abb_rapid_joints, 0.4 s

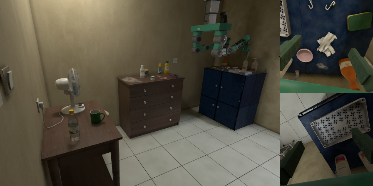R joints -5 -6 92 31 106 164 111, 496 -190 1127, 0 0 -100, 0 100 0, 104. L joints -7 1 89 23 119 149 125, 521 175 1106, 0 0 -100, 0 100 0, 104. Torso joints 375. Base. Camera -1599 -2010 1381, 28 90 -32, 96 -29 0
T_ROB_R: MoveAbsJ [-5.2,-5.7,92.3,31.5,105.9,163.8,111.1], vmax, fine, tool0;
T_ROB_R: g_MoveTo 104.0;
T_ROB_L: MoveAbsJ [-6.7,0.9,89.4,22.9,118.7,149.3,125.4], vmax, fine, tool0;
T_ROB_L: g_MoveTo 104.0;
Set_torso [375.1];
Set_base [0.0,0.0,0.0];

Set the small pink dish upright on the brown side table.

T_ROB_R: MoveAbsJ [-5.3,-5.7,92.3,31.4,105.8,163.9,111.1], vmax, fine, tool0;
T_ROB_L: MoveAbsJ [-6.7,0.7,89.5,23.0,118.8,149.3,125.4], vmax, fine, tool0;
Set_base [0.0,-0.1,-11.6];
